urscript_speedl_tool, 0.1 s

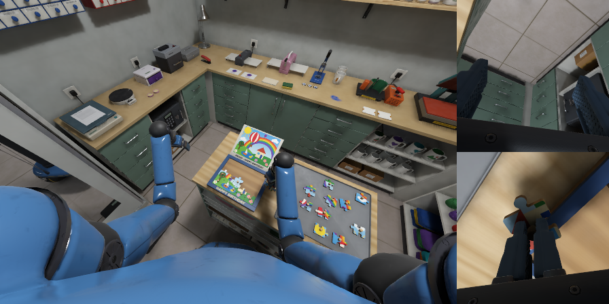R 228 746 341, 1 100 0, -94 1 -35, 10. L -269 654 515, 4 94 34, -99 0 12, 94. Base. Camera 822, 0 80 59, 100 0 0

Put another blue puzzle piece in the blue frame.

speedl(in_tool([-0.132, 0.238, 0.001, -0.01, 0.00, -0.80]), a=5) # right
rq_move(255) # right
speedl(in_tool([0.000, 0.000, 0.000, 0.00, 0.00, 0.00]), a=5) # left
rq_move(0) # left
set_base([0.000, 0.000, 0.00])
